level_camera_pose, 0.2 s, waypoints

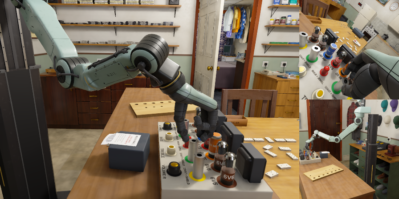R 128 253 508, 5 100 1, 97 -6 25, 29, tips 19 32 149, 31 80 150, 8 80 150, -13 49 79. Base. Camera 388, 0 29 96, 100 -1 0
R532563377505600501597494525029t500500500i500500500m500500500r500500500 B500500500

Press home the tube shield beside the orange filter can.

R532560377505600501597495526029m500501500
